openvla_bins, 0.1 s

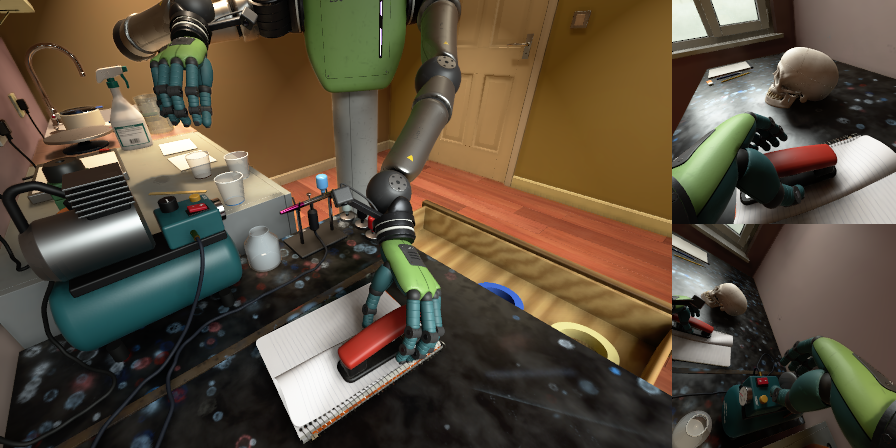R -224 -176 518, 8 96 27, 5 27 -96, 34, tips 18 36 125, 21 85 125, 4 85 125, -12 86 122, -27 84 111. L 71 159 441, -30 95 13, -52 -27 81, 65, tips 15 -7 124, 21 -87 125, 4 -86 125, -13 -87 121, -28 -89 109. Camera 1189, -6 -84 -53

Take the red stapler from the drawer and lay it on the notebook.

128 128 128 128 128 128 91 128 128 128 128 128 128 128 128 128 128 128 128 128 128 128 128 121 124 128 128 128 173 128 128 128 128 128 128 128 128 128 128 128 128 128 128 128
